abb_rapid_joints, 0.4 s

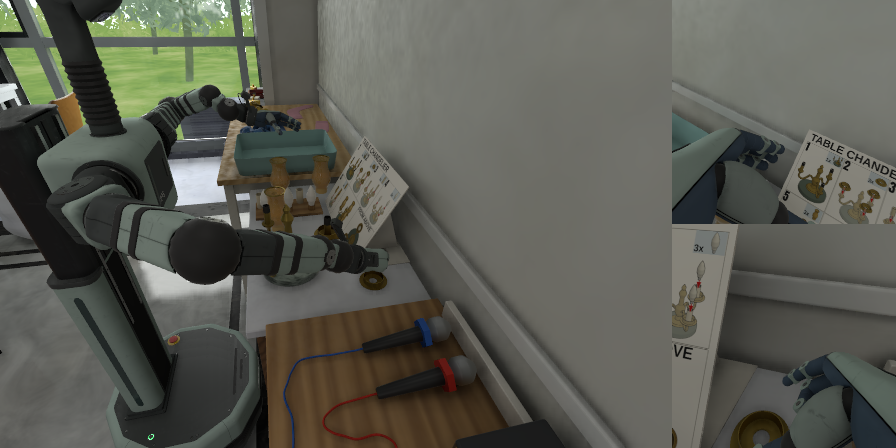R joints 102 46 51 91 6 4 -19, 621 -165 100, 11 68 -73, 98 -17 -1, 49, tips 13 -2 104, 13 81 106, 5 36 62, -9 34 55. L joints 118 97 86 143 50 30 16, 467 296 317, 67 -62 -40, -69 -73 -2, 81, tips 13 10 103, 18 -89 104, 3 -89 105, -11 -90 102. Torso joints 665. Base. Camera 386 -788 648, 18 81 -55, 98 -21 1
T_ROB_R: MoveAbsJ [101.8,46.5,50.6,90.8,6.1,4.4,-19.4], vmax, fine, tool0;
T_ROB_R: g_MoveTo 48.6;
T_ROB_R: Set_thumb [12.8,-2.5,104.4];
T_ROB_R: Set_index [13.0,81.1,105.6];
T_ROB_R: Set_middle [5.0,36.4,61.8];
T_ROB_R: Set_ring [-8.6,33.9,55.3];
T_ROB_L: MoveAbsJ [118.1,97.1,85.6,142.5,49.9,29.6,15.8], vmax, fine, tool0;
T_ROB_L: g_MoveTo 80.6;
T_ROB_L: Set_thumb [12.6,10.3,103.3];
T_ROB_L: Set_index [17.8,-89.0,104.3];
T_ROB_L: Set_middle [3.4,-89.5,105.3];
T_ROB_L: Set_ring [-10.6,-90.1,102.1];
Set_torso [664.7];
Set_base [0.0,0.0,0.0];

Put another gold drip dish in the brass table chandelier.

T_ROB_R: MoveAbsJ [95.2,47.4,52.6,89.4,1.5,10.7,-17.5], vmax, fine, tool0;
T_ROB_R: g_MoveTo 48.7;
T_ROB_R: Set_thumb [12.5,-3.2,104.4];
T_ROB_R: Set_index [13.1,81.0,105.6];
T_ROB_R: Set_middle [5.0,36.8,61.5];
T_ROB_R: Set_ring [-8.7,34.2,54.5];
T_ROB_L: MoveAbsJ [118.2,97.0,85.8,142.5,50.3,29.5,16.1], vmax, fine, tool0;
Set_torso [663.7];
Set_base [0.0,0.1,0.0];
